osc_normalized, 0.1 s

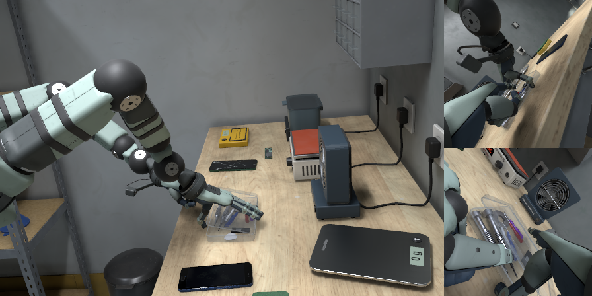R 520 -301 10, 4 -3 -100, 82 -57 5, 81, tips 14 -7 96, 21 121 81, -2 129 85, -19 120 84. L 506 -201 14, 13 -46 -88, -25 84 -48, 0, tips 27 -65 79, 25 -103 97, 4 -33 54, -8 -32 50. Camera -38 -1058 565, 57 74 -36, 76 -64 -11

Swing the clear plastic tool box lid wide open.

[0.001, 0.000, 0.016, -0.013, -0.028, 0.009, -1.00, 0.000, 0.000, 0.000, 0.000, 0.000, 0.000, 0.000, 0.000, 0.000, 0.000, 0.000, 0.000, 0.002, -0.002, 0.006, 0.000, 0.000, 0.000, 1.00, 0.000, 0.000, 0.000, 0.000, 0.010, 0.004, 0.000, 0.000, 0.000, 0.000, 0.000, 0.000]
